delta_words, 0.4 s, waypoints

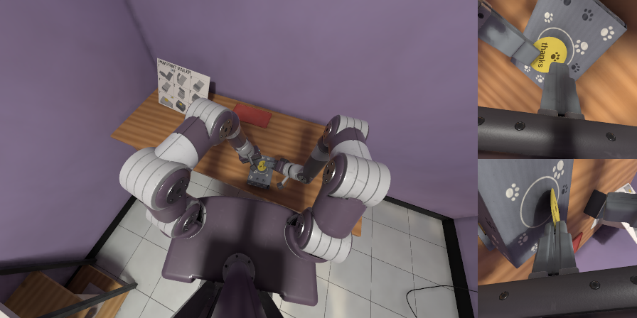R 151 760 379, -61 60 51, -70 -71 0, 0. L 89 727 372, 40 92 4, -91 40 -11, 0. Base. Camera 1593, 0 88 48, 100 0 0

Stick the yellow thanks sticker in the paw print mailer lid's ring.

R right 1 down 10 near 5 tipaway 1 ccw 1 tipleft 12 open 1 L right 13 down 22 away 2 tipaway 0 B500500500
